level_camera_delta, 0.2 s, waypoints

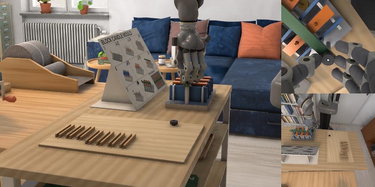R 171 358 1595, 0 100 0, 46 0 -89, 23, tips 0 -24 176, 30 21 178, 0 22 178, -30 19 178. Camera 1264, 0 26 97, 100 1 0

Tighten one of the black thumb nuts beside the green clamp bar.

R500500500500500500482t500525489i500488496m500484495r500488496
